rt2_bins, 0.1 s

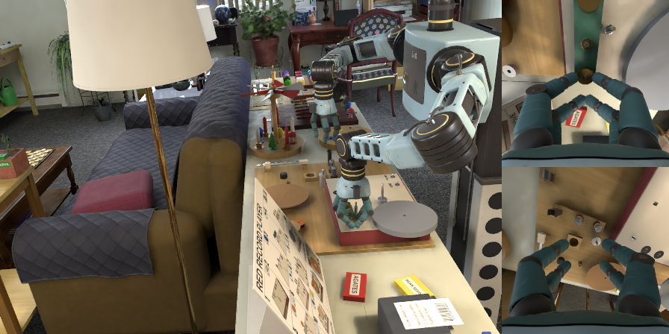R 341 -199 182, 0 0 -100, -35 94 0, 45, tips 18 -30 131, 19 31 131, -19 30 131, -19 -31 131. L 322 213 94, 0 0 -100, -100 -3 0, 17, tips 19 16 130, 19 -17 130, -19 -6 127, -19 6 127. Base. Camera 514 1294 772, 5 -91 -42, -100 -2 -10

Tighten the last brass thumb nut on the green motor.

0 128 128 128 128 128 128 153 128 128 128 128 128 128 128 128 128 128 128 128 128 128 128 128 128 128 250 128 130 129 128 127 129 128 127 129 128 129 128 128 128 128
